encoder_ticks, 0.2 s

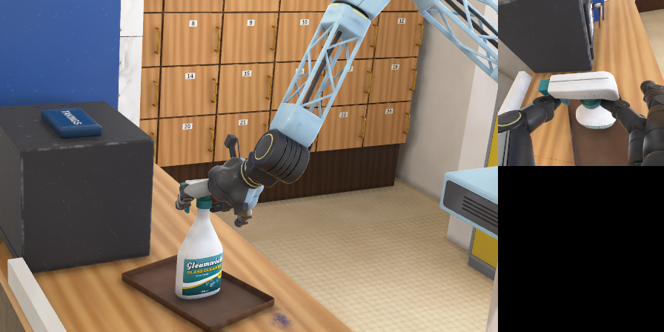R joints -49 48 31 111 73 -60 69, 449 644 223, 75 21 -62, 7 -97 -24, 60, tips 0 -43 176, 30 99 174, 0 40 178, -30 100 173. Torso joints 698. Camera -1023 1378 888, 82 -47 -33, -47 -88 8
1492,2594,2397,3310,2873,1360,2834,60,0,-43,176,30,99,174,0,40,178,-30,100,173,698

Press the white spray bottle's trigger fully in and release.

1492,2594,2398,3312,2867,1360,2845,66,0,-46,176,30,114,165,0,43,178,-30,115,165,698
